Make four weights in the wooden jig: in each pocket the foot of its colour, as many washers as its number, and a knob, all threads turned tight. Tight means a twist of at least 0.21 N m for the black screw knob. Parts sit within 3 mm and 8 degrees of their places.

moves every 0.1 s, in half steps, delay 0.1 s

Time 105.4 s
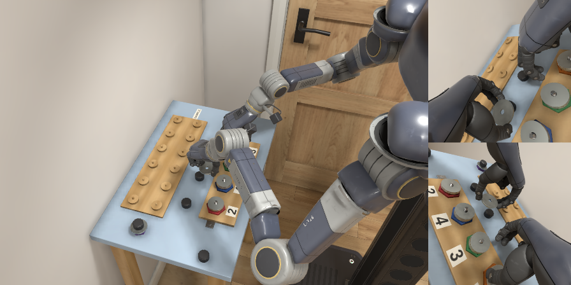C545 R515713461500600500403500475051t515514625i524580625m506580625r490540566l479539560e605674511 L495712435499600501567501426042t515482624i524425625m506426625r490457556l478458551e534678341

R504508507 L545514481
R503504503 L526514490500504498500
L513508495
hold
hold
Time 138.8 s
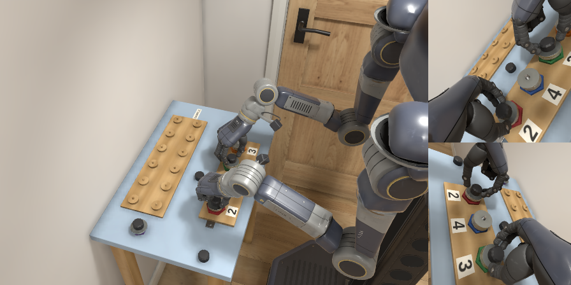C545 R512717451500600501417500444032t514523624i524571626m506570625r490541560l478540555e602695462 L499718410500600500580500440032t515477624i524430625m506430625r490460564l478460556e581695357

R502498500498404500500l500500503 L502500501500406500500
R501498498498402500500r500500502 L502498501500404500500
R500498500500400500500r499501502l501499502 L500498500498398500500l500500501
R500500500500400500500t501500500 L500498500498396500500
R501500498500408500500 L500498500500406500500
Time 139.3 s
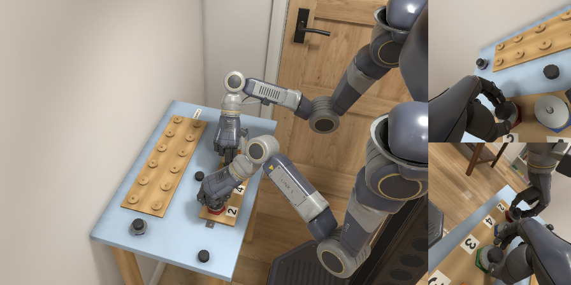C545 R512717451500600500495500400032t514523624i524571626m506570625r490539565l478539559e581688471 L500718411500600500597500526032t515477624i524429625m506430625r490460566l479461559e570695359

R501498498500416500500 L501496498500416500500
R501498498500436500500e453464517 L503496497500436498500
R502498500500470500500 L504498499500468498500
hold
hold
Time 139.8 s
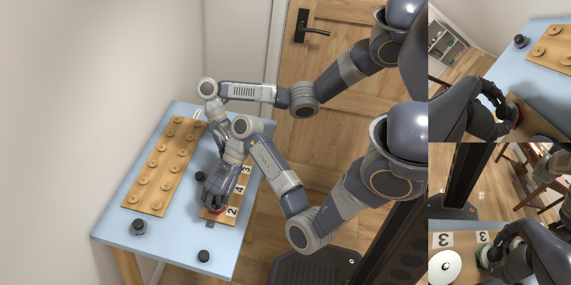C545 R512717451500600500557500418032t515523624i524571626m506570625r490540566l479539560e567679475 L499718411500600500561500579032t515477624i524429625m506430625r490460566l479461560e556691369

L500498500500500500500
hold
hold
hold
Rt500504500i500496500m500497500 Lt500496500i500503500m500503500
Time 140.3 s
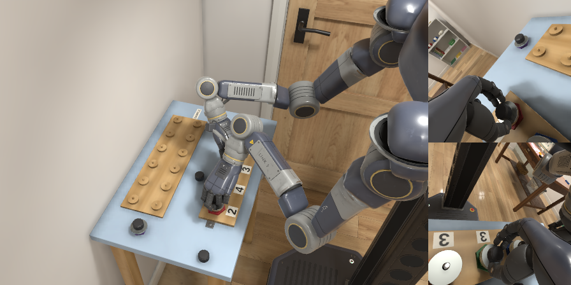C545 R512717451500600500557500417032t515523624i524571626m506570625r490540566l479539560e567679475 L499718411500600500561500580032t515477624i524429625m506430625r490460566l479461560e555691370

Rt500505500i500494500m500496500 Lt500495500i500505500m500505500
R504500499t500505500m500496500 L501500498t500495500
Rt499500500i500495500m500496500 Lt500495500i500505500m500505500
Rt500504499i499498499m500499500l500500499 Lt500497499i499501499m500501499
Rt501509498i499497499m500498499r500501498l500500498 Lt500493498i499502499m500502499r500500498l500500498
R502500500500504500500t502512497i499496498m500498498r500500497l501500497 L502500500500506500500t501489497i499503499m500503498r500500497l501500497
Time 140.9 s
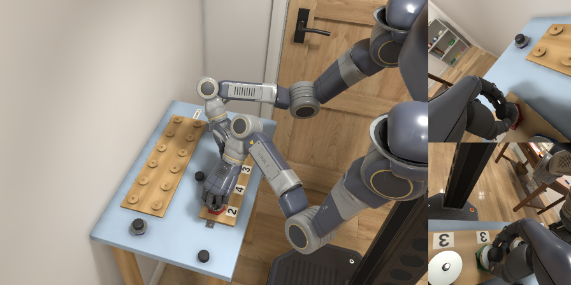C545 R512717451500600500556500417025t515525625i524565626m506566625r490540566l479539560e567680475 L499718411500600500561500580024t515473625i524434625m506434626r490460566l479461560e555691370

R502500500500540500500m500497499 L502502500500542500500
R501502498500582502500i499495499m500496499r500500497l501501497 L501504498500582500500i500504499m500504499r500500497l501499497
R503500497500604502500i499494499r500500497 L503504497500604500500r500500497
R504500499500608500500l500500498 L503504497500608500500t500491498l500500498
R502502500500602500500r500501497l500500498 L501504498500604502500i499505499r500500497l500500498
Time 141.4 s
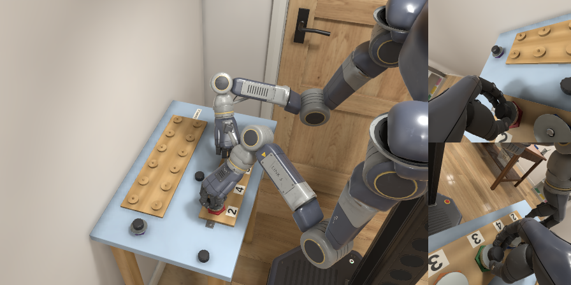C545 R512717451500600500508500400024t515528624i524566625m506566625r490540561l479540556e578687473 L499718411501600500592499539023t516472624i524433625m506433625r490460562l479460556e566694361

R501502498500596500500 L501504498500598502500
R501502498500594500500r500501497l500501498 L501502498500596502500r500499497l500499498
R501502498500594500500 L500502498502594500500
R501502498502596500500 L500502498502594500500
R501502498502596500500r500501498l500501498 L500502498500598502500t499492498r499499498l500499498
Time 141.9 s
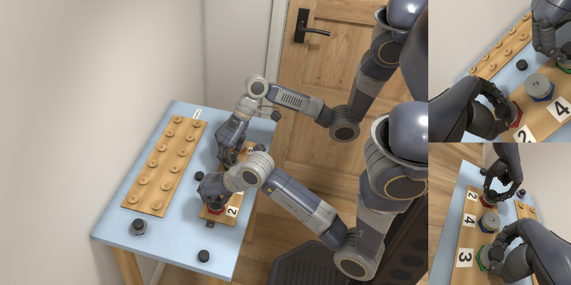C545 R512717451500600500425500434023t514528624i524566625m506566625r490541558l478540553e600694464 L500718411501600499586499449023t516471624i524433625m506433625r490459558l479460553e581695357

R501502498502596500500 L502502500500600502500
R501502498500596500500 L500502500502598500500
R501502498500596500500r500502499 L500500500501596498500
R501502498502596500500 L500500500501598498500t499491498i500504499r500499499
R501502498502600500500 L500500500500602500500
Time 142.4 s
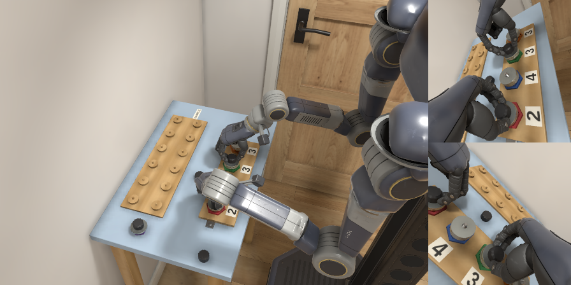C545 R512717451500600499402501519023t514528624i524566626m506566625r490542556l478541551e609695461 L499718411500600499513499401023t515472624i524434625m506434625r490458556l478459551e565694357

R501502498502604500500 L502500500500604500500
R502502500502606500500 L502500501500608500500
R502502500501600498500 L502500501501600498500
R502502500501590498500 L502500501501588498500
R502502500500578498500 L502500501500576500500
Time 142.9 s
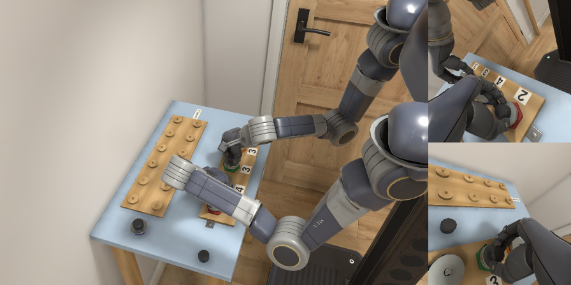C545 R512717451499600500459500591023t514528624i524565625m506566625r490543556l478541551e590692459 L499719411500600500425500434023t515472624i524434625m506434625r490458556l478459551e540684359

R502502500500546498500e463486474 L502498501500546500500
R504502499500516498500
Rt504510498l500501500
hold
R502500500500498498500t502508499i499496499m500497499 Lt500493499i499503500m500503499
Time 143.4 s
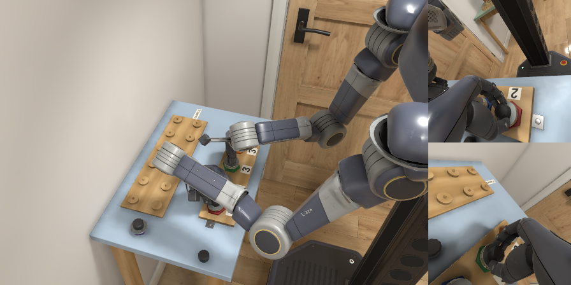C545 R512717451499600500496500600023t515527624i524565625m506566625r490543556l478541551e582690454 L499718411500600500406500465023t515472624i524434625m506434625r490458556l478459551e532679361

R502500500500490498500t500503500i500499500m500499500l500499500 L502498501500492500500t500498500i500501500m500501500
R502498500500478498500t499499500i500501500m500501500 L502496500500480500500t500501500i500499500m500499500e505504485
R502498500500444500500t499498500i500502500m500503500 L502498500500446500500t500502500i500498500m500498500
R502500500500412500500t499497500i500503500m500503500 L502498500500412500500t500503500i500497500m500497500
R504498499500398500500 L504498499500396500500e581546477
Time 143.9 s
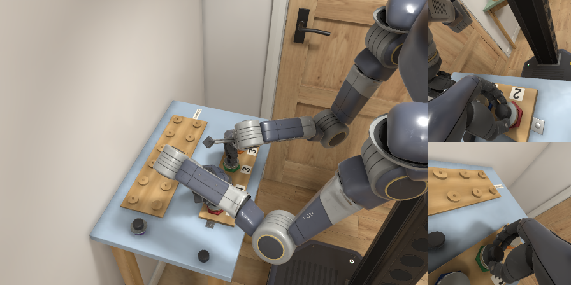C545 R512717451500600500474500597027t515526625i524567626m506567625r490543555l477541551e586691456 L499718411500600500416500446026t515474624i524433625m506432625r490458556l478459551e535682358

R504498499500394500500 L504498499500394500500r500500501
R504498501500396500500i500502500m500501500r500499502l501500501 L504500499498396500500r500503503l501502503
R502500501498398500500r500498506l501499505 L502500500498400500500t500501500r500502506l500502505
R500500502499400502500r500498506 L500500500500402500500r500501504l500501504
R500498502499402502500 L502500501500402500500r500500503l500500502
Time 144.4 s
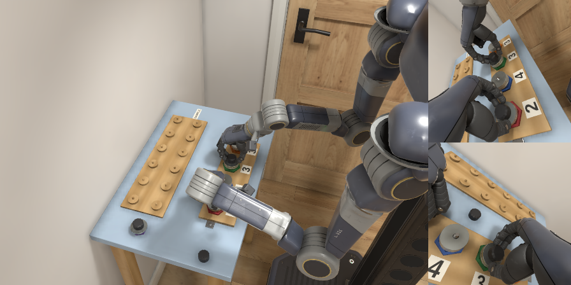C545 R512717451501600500405501533031t515524625i524570626m506570625r490542558l478541552e607695461 L499718411500600500498500400031t515476624i524430625m506430626r490460559l479460553e560693356

R500498500500402500500r500499503l501499502 L502500501500402500500i499499500r500499504l501500502
R500500500500402500500r500499503l501499503 L502500501500402500500
R500498502499402502500i499500500r500499503 L502500501498404500500
R500498502499404502500 L502500501498406500500r500500502l500500502
R500498500500406500500r500500502l500500502 L502500501500406502500
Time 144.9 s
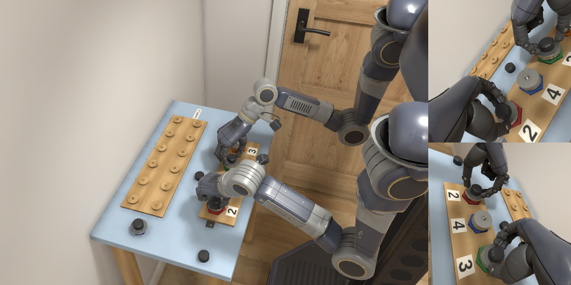C545 R512717451500600500417500444032t515524625i524571626m506570625r490540564l479539558e602695462 L499718411501600500579499439032t515476624i523430625m506430626r490459564l479461557e580695357

R502498500500404500500 L502500501500406502500l500500502
R502498500500402500500l500500501 L502500500498404500500r500501501
R502500500500400500500 L500498500498398499500
R500500498500398500500 L500498500500396500500
R500498498500404500500 L500498498500402500500
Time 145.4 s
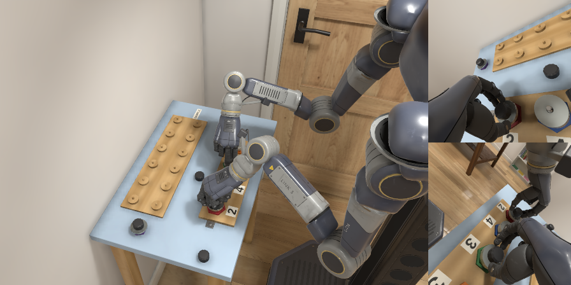C545 R512717451500600500495500400032t515524625i523571626m506570625r490540566l479539560e581688471 L500718411500600500597500526032t515476624i523430625m506430626r490460566l478461559e570695359

R501498498500410500500 L501498498498408499500
R504498499500438500500e455466517 L504496499498436499500
R502498500500476500500 L504496499500474500500
hold
L502500500
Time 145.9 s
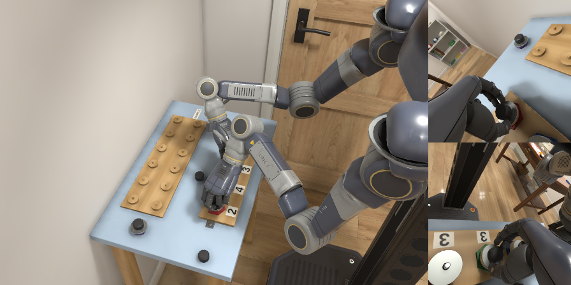C545 R512717451500600500557500418032t515524625i523571626m506570625r490540566l479539560e567679476 L499718411499600500561500580032t515476624i523430625m506430626r490460566l479461559e555691369

hold
R502500500500500500500
hold
hold
L500498498
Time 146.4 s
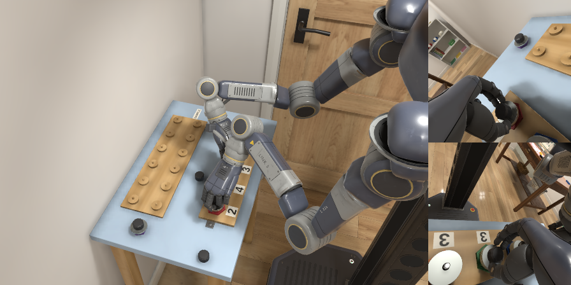C545 R512717451500600500557500418032t515524625i523571626m506570625r490540566l479539560e567679475 L499718411500600500561500579032t515476624i523430625m506430626r490460566l479461559e555691369

hold
hold
Rt500503500i500497500m500499500 Lt500498500i500502500m500502500
Rt500506500i500494500m500495500 Lt500495500i500505500m500506500
R500500500i500494500 L504500499
Rt500501500i500495500m500495500 Lt500495500i500505500m500505500
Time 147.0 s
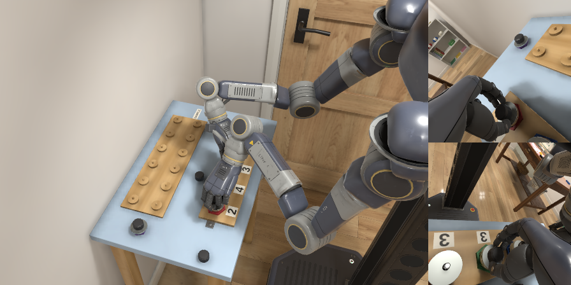C545 R512717451500600500557500418026t515526625i523567626m506568625r490540566l479539560e567680475 L499718411500600500561500579026t515474625i523432626m506433626r490460566l479461559e555691369

Rt500503499i500497499m500499500 Lt501497499i500501500m500502499
Rt501508498i500496499m500498499r500500498l500500498 Lt501492498i500503499m500503498r500500498l500500499
R502500500500502500500t501513497i499495498m500497498r500500497l501500497 Lt501490497i500504498m500505497r500500497l501500497
R502500500500532500500t501512497 L501502498500532500500
R502502500500576500500i499494498m500496498r500500497l501501497 L500502498500578500500t500490498i499505499m500506498r500500497
R504502499500602502500m500495499r500500497 L501502498500602500500r500500497l501500498
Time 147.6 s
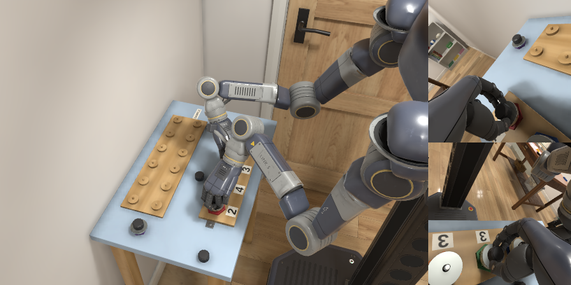C545 R512717451500600500549500413023t515528624i524566626m506567625r490540563l479539557e569681475 L499719411500600500568500573023t515473624i524434625m507434625r490460564l479461557e557691367

R503502497500608502500l500500498 L503502497500608500500l500500498
R501502498500604500500r500500497l500500498 L501502498500604500500r500500497l500500498
R502502500500598500500 L500502498500598502500r500500497l500500498
R502502500500594500500t502511498r500500497l500501498 L501502498500594502500
R501502498500594500500 L501502498500594500500r500499497l500499498
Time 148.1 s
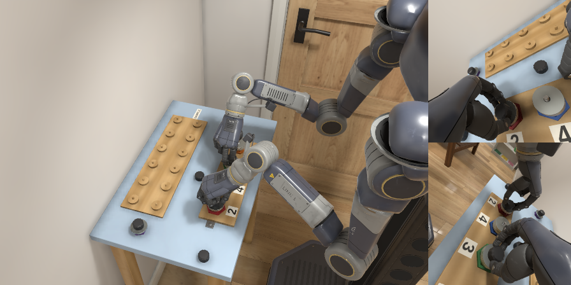C545 R512717451500600500456500410023t514528624i524565625m506566625r491540559l479540554e591692468 L499719411501600500599499486023t516473624i523434625m507435625r490460560l479460554e579695356

R501502498500596500500 L500502498500596500500
R501502498502596500500t503511497r499501499l500501498 L500502498502596500500
R501502498502596500500 L500502498502598500500
R501502498500596500500 L500502498502598500500r499499499l500499499
R501502498500596502500m500495498r500501499l500501499 L500500498502596500500
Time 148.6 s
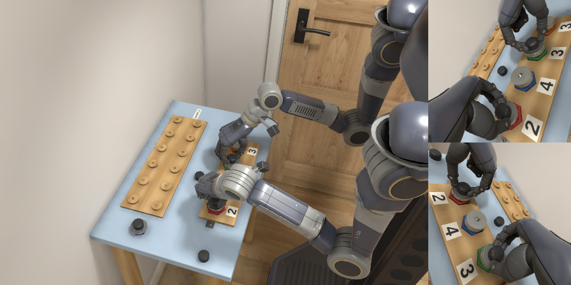C545 R512717451501600500402501479023t515528624i524566625m506566625r490541557l479541551e608695461 L499719411500600499550500413023t516472624i523434625m507435625r490459557l479460552e575695357

R501502498502596501500 L502500500500598500500
R501502498502600500500 L502500500500600498500t498490498r500498499
R501502498500604500500t502510498r500502499 L500500498500604498500
R502502500500606500500 L500500500500606500500
R502502500500606498500 L500500500500604500500
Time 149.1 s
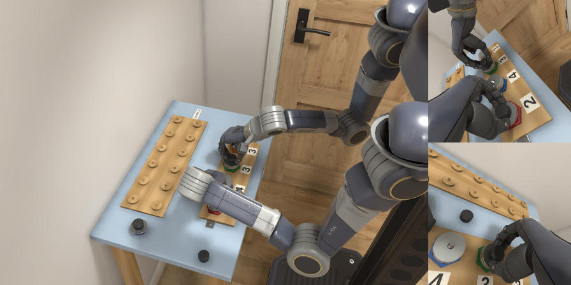C545 R512718451500600500425500567023t515528624i524566625m506566625r490542556l478542551e601694461 L499719411500600500459500409022t515472625i523434625m507435625r490457556l478459551e550689356

R500502500501600498500 L500500500500600498500
R500500500501584498500 L500500500500584498500e432454516
R502500500500546500500e463486474 L502498500500546500500
R502500500500514500500
L502500500498502500500
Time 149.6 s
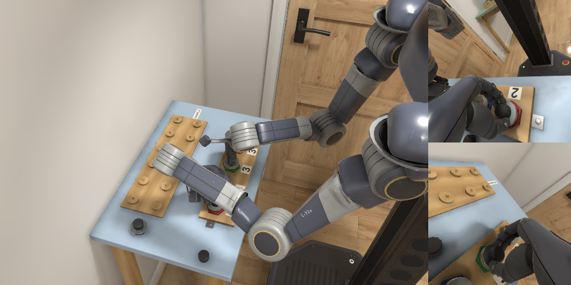C545 R512718451500600500495500600023t515528624i524565625m506566625r490543556l478542550e582690454 L499719411500600500407500464022t515472625i524434625m507434625r490457556l478459551e531679360

L502500500
hold
hold
R502498500500492500500t502510498i499495499m500496499 L502498500500492500500t500492498m499505499
R502498500500478500500t501505499i500498500m500498500 L502496500500478500500t500496499i500502499m500502499e506504482
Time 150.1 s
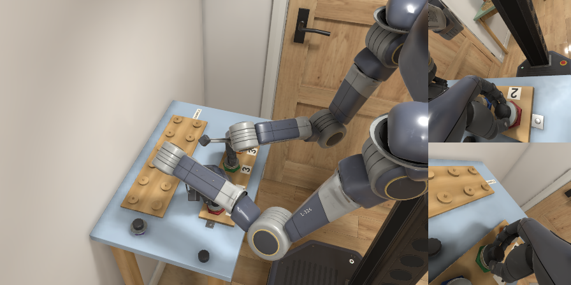C545 R512718451500600500495500600023t515528624i524565625m506566625r490543556l478542550e582689454 L499719411500600500406500465023t514472625i523434625m507434625r490457556l478459551e531678360

R502498500500446500500t500499500i500501500m500501500 L502496500500446502500t500501500i500499500m501500500
R502498500498412500500t499498500i500501500m500502500 L504498499500412502500t500502500i500498500m501498500
R504498499498396500500t499497500i500503500m500503500 L504498499500396500500t501503500i500497500m500497500e582548474
R504498499500394500500t499497500m500503500 L502498500500394500500t501503500i500496500m499496500
R502498501500396502500 L502498500500398500500
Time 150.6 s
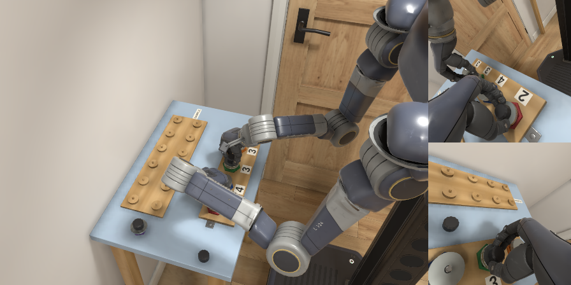C545 R512718451501600499439501579027t515526625i524567625m506568625r490543556l478542550e596694460 L499719411500600500443500418027t514474625i524432625m507431626r490457556l478459551e544686354

R502498501500400502500 L502500501500400500500t500503500m500499500r500501501l500500501
R502500501500402502500t500499500m500499500r500499502l500499501 L502500501500402500500t500501500i499500500r500502504l500500503
R500500502500402500500i500501500m500499500r500496504l501498505 L502500500500402500500i500501500l500501503
R500498502500402500500m500500501r500499505l500498504 L502500500500402500500t501500500r500501507l501502505
R500498502498400500500m500501500r500499503l501498506 L502500500498402500500r500501505l500501503
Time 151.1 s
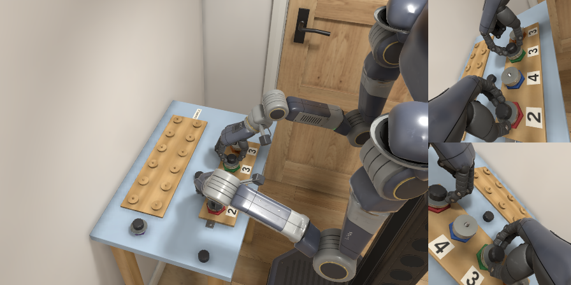C545 R512717451501600500400501496031t515523625i524569626m506569625r490542557l478541552e609695461 L499718410501600500535500406033t514477625i523429625m507429626r490459559l478459553e570694356

R500500502498402500500r500501505 L502500501498404500500r500500504l500500503
R500500502500404502500l501499504 L503500503500406500500r500500502l500500502
R502498500500406500500l500500502 L502500501500408500500r500500502
R502498500500408500500r500500502l500500502 L502500501498408500500
R500498500500406500500 L502500501498406500500l501500501
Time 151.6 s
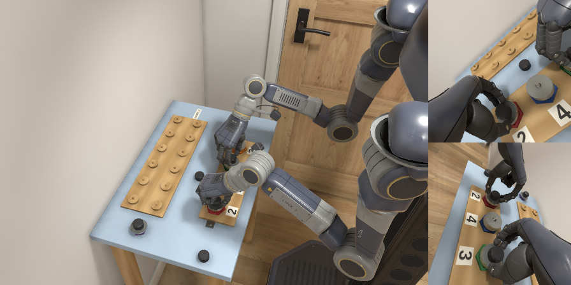C545 R512717451500600500442501418032t515523625i524570626m506570625r490541564l479539559e595693465 L499718411501600500595499470032t515477625i524430625m507429626r490459565l478460558e581695356

R500498500500402500500 L500500500498402500500r500500501
R500498500500400500500r500499501 L500498500500398500500
R501500498498404500500 L502496500500402500500l500501501
R501500498498412500500 L501498498498410500500
R502498500500434500500 L502498500498432499500e454482550
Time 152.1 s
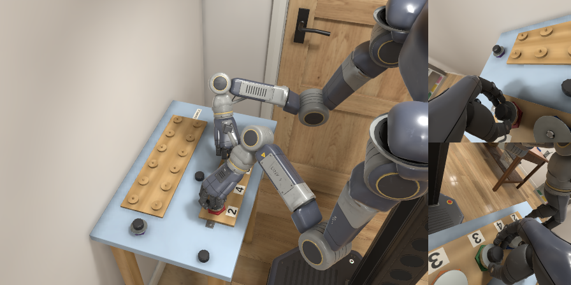C545 R512717451500600500530500405032t515523625i524570626m506570625r490540566l479539560e573684473 L499718411500600501582500558032t515477625i524430625m507429626r490460566l479460559e561693363

R502498501500470500500 L502498500500468498500
hold
hold
R501498498 L502498500
hold
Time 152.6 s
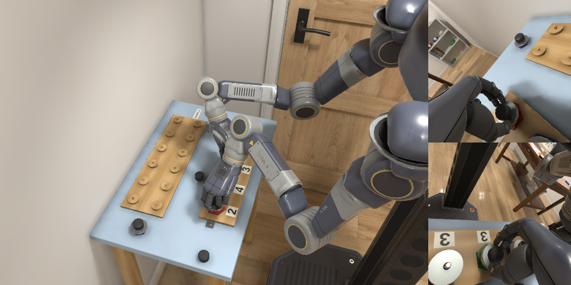C545 R512717451500600500557500418032t515523625i524570626m506570625r490540566l479539560e567680475 L499718411500600500561500580032t515477625i524430625m507429626r490460566l478461559e555691369

hold
R500500498
R499498496
hold
hold
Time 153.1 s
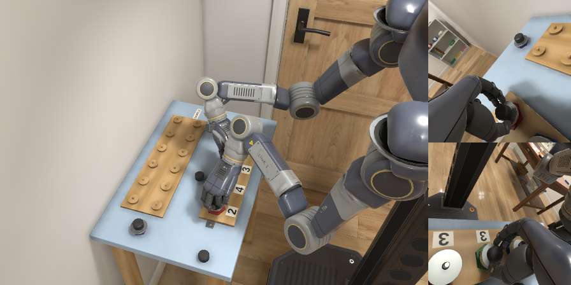C545 R511717451500600500556500417032t515523625i524570626m506570625r490540566l479539560e567680474 L499718411500600500561500579032t515477625i524430625m507429626r490460566l478461559e555690369

hold
Rt500506500i500494500m500495500 Lt500494500i500505500m499506500
R504500501 L502500500
Ri500494500 Lt500494500i500505500m500506500
Rt501502499i499498499m500500499 Lt500497499i500501500m500501499
Rt501506498i499496498m500499499r500500499l500500499 Lt500493498i499502499m500502498r500500498l501500499
Rt502511497i499494498m500497499r500500497l501500497 Lt501489497i499504499m500504498r500500497l501500497
R502500500500524500500m500496499 L502500500500524500500t501490497
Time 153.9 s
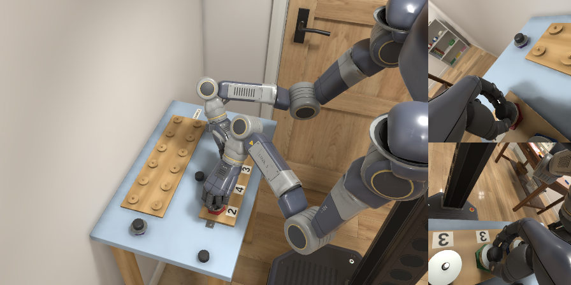C545 R512717451500600500556500417025t514526624i524567626m506567625r490540566l479539560e567680474 L499718411500600500561500579025t515473625i524434626m506434625r490460566l479461559e555690369

R504500499502566500500r500500497 L501502498500568500500t501490498i500505499m500505499r500500497
R504502499502596500500r500500497l501500497 L503502497500598500500r500500497l501499497
R504502499500608500500 L503502497500606502500
R503502497500606500500r500500497 L501502498502606501500r500500497
R501502498500598500500t503510498r500500497l500500498 L500502498502600500500t499490498r500500497l500500498
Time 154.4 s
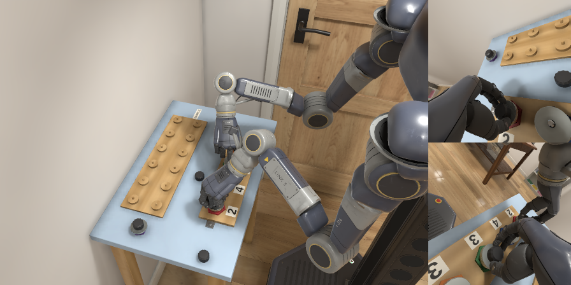C545 R512717451500600500496500400023t513528624i524566625m506566624r491540561l480539555e581688471 L499719411501600500596499527022t516472624i524434625m506434625r490460561l479460555e569694359

R501502498500594500500 L500502498500596502500
R501502498500594502500 L500502498500594502500
R503502495502594501500t504510498r499501498l500501498 L500502498500594500500r500499498l500499498
R503502495502596500500 L500500498502596500500
R501502496500596500500 L500500498502598500500
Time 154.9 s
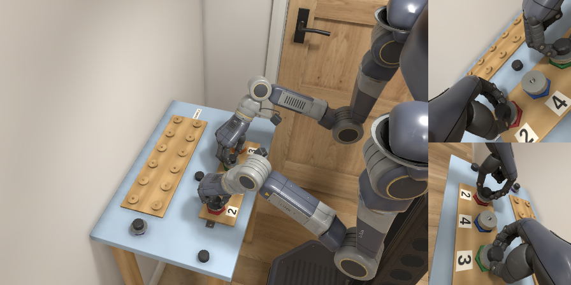C545 R512717451500600500418500443023t513528624i524566625m506565624r491540558l479539553e602694462 L499719411500600499580499440022t516472625i524434625m506434625r491460558l479460553e581695357

R501502496500596500500 L500500498502598500500r499499499l500499499
R501502494500594500500t504510498r500502499l500501499 L500500498502596500500
R501502494502596500500 L500500500502596500500
R501504494502600500500 L500500500500600498500t498491497r500498499
R501504494502602500500 L500500500500604498500
